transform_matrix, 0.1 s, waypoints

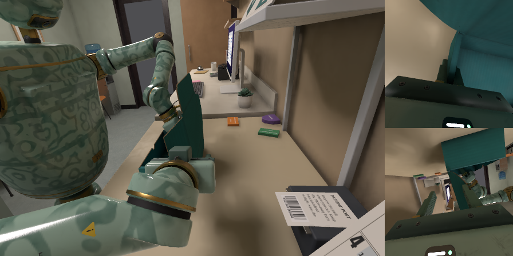R 530 -195 131, 3 94 -35, -100 3 -1, 64. L 484 79 19, 48 0 -88, -4 -100 -2, 9. Base. Camera 590 -532 364, -13 90 -42, 99 11 -9
right matrix: -0.001 -1.000 0.029 0.530 -0.349 0.028 0.937 -0.195 -0.937 -0.009 -0.348 0.131; gripper: 0.064
left matrix: 0.877 -0.038 0.479 0.484 -0.041 -0.999 -0.004 0.079 0.479 -0.016 -0.878 0.019; gripper: 0.009
base: 0.000 0.000 0.000

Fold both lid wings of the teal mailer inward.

right matrix: -0.025 -1.000 -0.009 0.516 -0.352 0.000 0.936 -0.166 -0.936 0.026 -0.352 0.131; gripper: 0.070
left matrix: 0.867 -0.021 0.498 0.485 -0.040 -0.999 0.028 0.081 0.497 -0.044 -0.866 0.013; gripper: 0.000
base: 0.000 0.000 -0.001
